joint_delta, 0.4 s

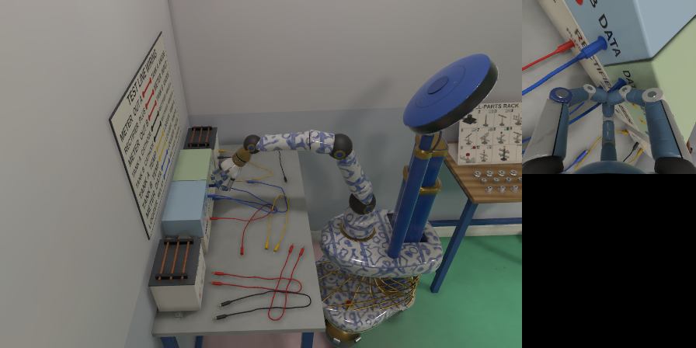R joints -18 18 -27 81 18 44 44, 674 -11 137, 63 3 -77, 43 -85 32, 0, tips 0 -10 133, 5 2 130, -8 4 133. Torso joints 289. Base. Camera 474 1165 1134, 1 -78 -63, -100 1 -3

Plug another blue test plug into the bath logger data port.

R490474496520486500506519t500491500i511507502m491506499 B500500500
